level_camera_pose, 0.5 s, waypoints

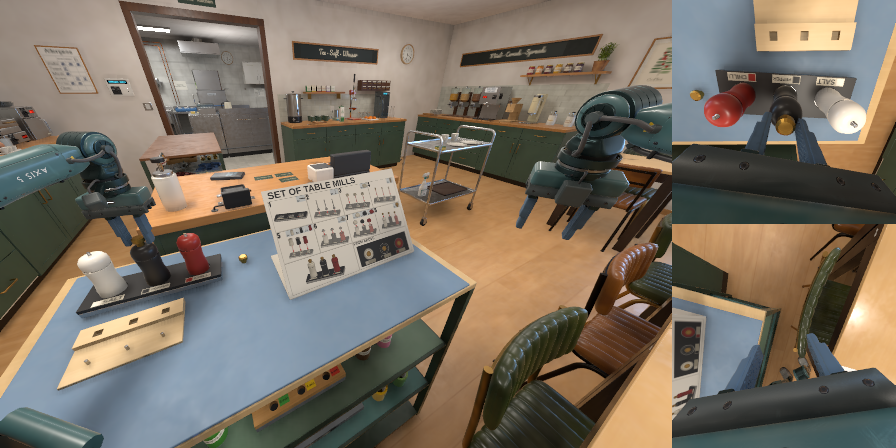R 413 231 381, 10 98 14, 83 0 -56, 62. L -470 303 442, 1 100 1, -97 1 -25, 34. Base. Camera 1310, 0 51 86, 100 0 0
R603558345510598514583500444062 L382576360501600501403501475034 B500500500

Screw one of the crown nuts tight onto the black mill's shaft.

L382576360501600501434501425034
